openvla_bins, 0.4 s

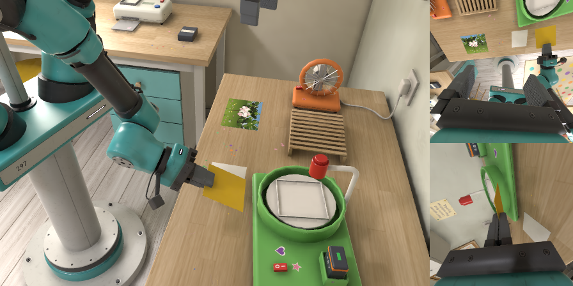R -16 85 801, 89 40 19, -43 65 63, 0. L 97 -289 764, -1 75 66, -49 57 -66, 94. Camera 706, 1 -75 -66

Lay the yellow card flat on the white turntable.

193 120 118 129 111 133 0 128 128 128 128 128 128 255
